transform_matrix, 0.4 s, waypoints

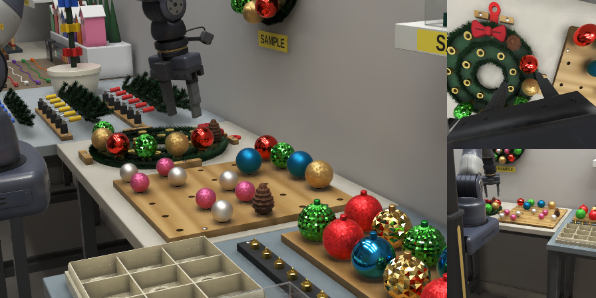R 488 101 91, 13 0 -99, 43 -90 6, 62. Base. Camera -32 -1342 423, 37 89 -26, 92 -40 -4
matrix: 0.893 0.431 0.127 0.488 0.435 -0.900 -0.003 0.101 0.114 0.058 -0.992 0.091; gripper: 0.062
base: 0.000 0.000 0.000

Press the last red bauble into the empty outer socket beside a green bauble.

matrix: 0.854 0.468 0.226 0.591 0.482 -0.876 -0.006 -0.018 0.195 0.114 -0.974 0.088
